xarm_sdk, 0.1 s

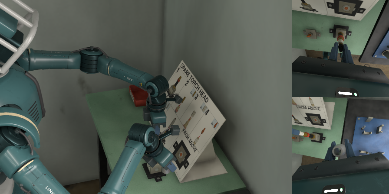R 524 -206 215, 49 20 -85, 38 -92 0, 26. L 539 -2 174, 0 0 -100, -6 -100 0, 15. Base. Camera 147 -1245 1239, 22 79 -57, 97 -26 2
right.set_servo_cartesian([524.3, -206.3, 215.0, 179.7, -32.0, 22.7])
right.set_gripper_position(203)
left.set_servo_cartesian([539.1, -2.4, 173.8, 180.0, 0.0, -3.4])
left.set_gripper_position(114)
base.move(0.0, 0.0, 0.0)

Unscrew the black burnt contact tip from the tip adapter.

right.set_servo_cartesian([524.1, -206.3, 215.5, 179.7, -32.0, 22.7])
right.set_gripper_position(0)
left.set_servo_cartesian([538.9, -2.2, 173.7, 180.0, 0.0, 20.0])
left.set_gripper_position(0)
base.move(-0.2, 0.2, 0.0)
